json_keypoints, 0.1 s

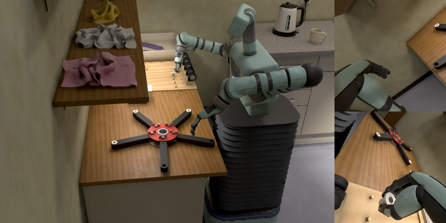R 339 -477 110, 3 -1 -100, 49 87 0, 11, tips 13 26 104, 21 49 105, 5 50 105. L 361 469 311, 0 0 -100, -98 -18 0, 81, tips 13 10 103, 18 -89 104, 3 -90 105. Base. Camera 624 1595 1123, -9 -84 -54, -99 10 0
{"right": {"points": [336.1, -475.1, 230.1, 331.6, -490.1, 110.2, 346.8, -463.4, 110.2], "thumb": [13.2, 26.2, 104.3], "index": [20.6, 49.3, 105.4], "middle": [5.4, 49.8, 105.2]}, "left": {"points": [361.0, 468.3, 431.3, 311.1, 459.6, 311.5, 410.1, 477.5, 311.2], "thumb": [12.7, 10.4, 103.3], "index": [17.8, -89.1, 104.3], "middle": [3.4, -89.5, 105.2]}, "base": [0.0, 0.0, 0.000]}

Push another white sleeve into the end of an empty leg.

{"right": {"points": [328.9, -417.5, 229.7, 328.8, -425.7, 109.5, 336.0, -407.0, 109.9], "thumb": [13.6, 34.7, 101.9], "index": [19.2, 44.0, 103.7], "middle": [5.2, 45.4, 103.1]}, "left": {"points": [360.9, 468.7, 431.4, 311.1, 459.6, 311.5, 410.1, 477.5, 311.2], "thumb": [12.7, 10.3, 103.3], "index": [17.8, -89.0, 104.3], "middle": [3.4, -89.5, 105.3]}}
